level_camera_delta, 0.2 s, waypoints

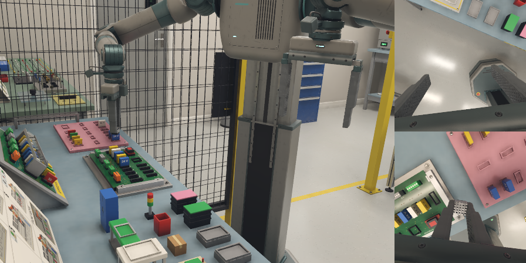R -277 422 1321, 0 100 0, 15 0 99, 24. L 265 216 820, 0 100 0, -86 0 52, 128. Base. Camera 514, 1 30 95, 100 -4 0

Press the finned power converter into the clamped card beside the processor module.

R521500471500522501476 L500500500500500500500 B500500500
